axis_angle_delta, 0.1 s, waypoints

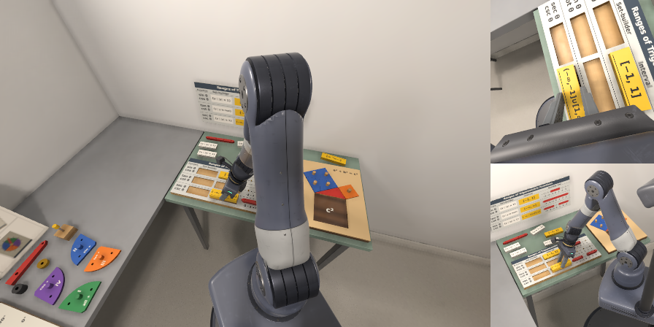R 420 20 51, 20 37 -90, 76 -64 -9, 33. Base. Camera 11 120 719, 59 -28 -76, -42 -91 0

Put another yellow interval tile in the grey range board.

position: 0.2 -0.1 -0.6; gripper: 0.0
base: 0.0 0.0 0.0
